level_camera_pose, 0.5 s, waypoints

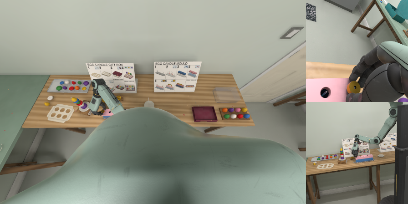R -430 810 312, 0 100 0, -57 0 -82, 22, tips 19 34 149, 31 76 150, 8 75 150, -13 48 80. Base. Camera 1714, 0 90 44, 100 0 0
R393702328500600500443500418022t500500500i500500500m500500500r500500500 B500500500

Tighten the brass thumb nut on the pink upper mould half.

R393703328500600500403500475003t502521494i498488497m499492497r500500495
